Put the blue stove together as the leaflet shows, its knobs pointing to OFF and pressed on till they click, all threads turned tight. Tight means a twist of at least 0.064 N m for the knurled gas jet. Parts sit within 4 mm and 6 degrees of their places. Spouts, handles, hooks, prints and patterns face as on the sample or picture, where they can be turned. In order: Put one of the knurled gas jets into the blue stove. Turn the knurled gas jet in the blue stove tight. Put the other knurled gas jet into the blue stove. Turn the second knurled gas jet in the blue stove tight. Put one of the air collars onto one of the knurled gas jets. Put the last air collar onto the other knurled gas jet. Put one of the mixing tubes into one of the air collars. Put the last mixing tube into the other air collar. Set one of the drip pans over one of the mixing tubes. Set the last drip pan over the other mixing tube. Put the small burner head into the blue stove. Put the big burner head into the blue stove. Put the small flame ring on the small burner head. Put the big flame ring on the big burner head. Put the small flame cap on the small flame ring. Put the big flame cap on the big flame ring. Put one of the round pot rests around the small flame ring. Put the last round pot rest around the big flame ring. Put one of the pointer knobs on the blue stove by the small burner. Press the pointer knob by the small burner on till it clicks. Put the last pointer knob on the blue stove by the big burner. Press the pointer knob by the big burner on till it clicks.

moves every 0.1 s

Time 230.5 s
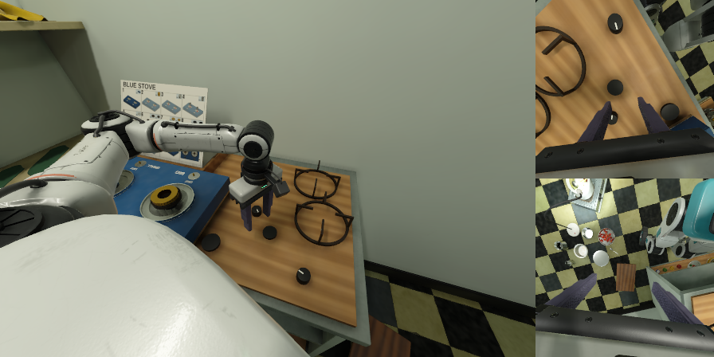C541 R595580195500600500424500565128e592544126 L494613327497600501427499432061e420547335 E540541

L529519494498502497500
L517514497499501498500
L507510499
L502507499500501499500
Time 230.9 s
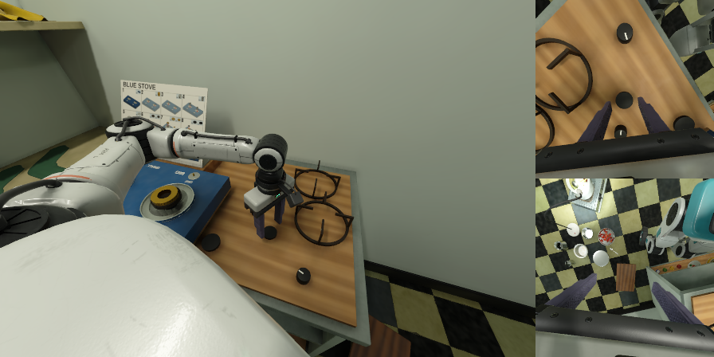C541 R595581195500600500424500565128e592544126 L501619326500600500426500433061e427551337 E540541

L500504500
hold
hold
L500505500
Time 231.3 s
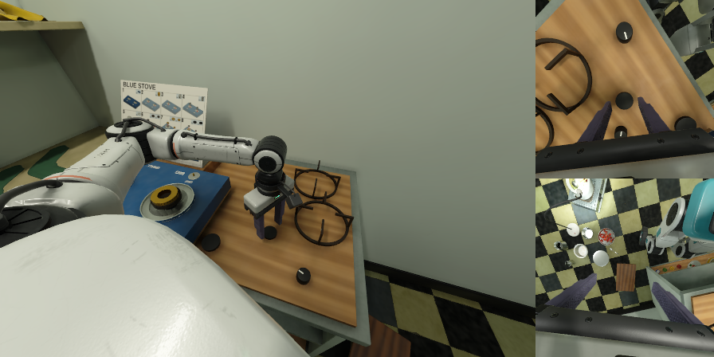C541 R595581195500600500424500565128e592544126 L501619326500600500425500434061e427551337 E540541

L500511500
L500513500
L500512500
L500507500
